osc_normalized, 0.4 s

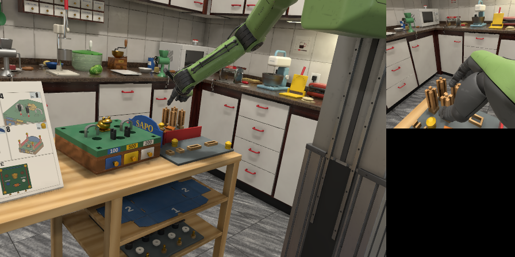R 164 -701 960, 21 -62 -76, -81 -54 22, 26, tips 15 19 124, 15 75 125, 7 43 74, -10 40 66. Base. Camera 646 517 1225, -42 -86 -28, -91 41 12

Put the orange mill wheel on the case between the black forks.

[0.008, -0.007, -0.364, 0.179, -0.108, -0.017, 0.47, 0.000, 0.000, 0.000, 0.000, 0.000, 0.000, 0.000, 0.000, 0.000, 0.000, 0.000, 0.000, 0.000, 0.000, 0.000]
